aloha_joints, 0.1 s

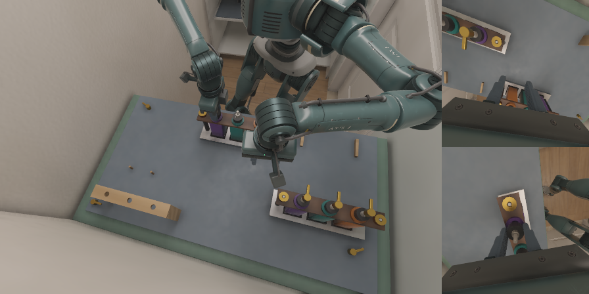R joints 115 -10 -114 77 -58 71 131, 413 114 167, -1 0 -100, -82 -58 1, 32. L joints 116 66 -103 99 102 -99 -105, 439 359 244, 0 0 -100, 66 -75 0, 41. Torso joints 428. Base. Camera 608 463 783, -19 -36 -91, -77 64 -9
[2.028, 1.151, -1.804, 1.736, 1.782, -1.727, -1.839, 0.37, 2.007, -0.168, -1.988, 1.344, -1.006, 1.241, 2.279, 0.29, 0.428, 0.000, 0.000, 0.000]

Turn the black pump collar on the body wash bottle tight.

[2.028, 1.151, -1.804, 1.736, 1.783, -1.727, -1.839, 0.37, 2.005, -0.163, -1.986, 1.355, -1.015, 1.231, 2.268, 0.38, 0.428, 0.000, 0.000, 0.000]
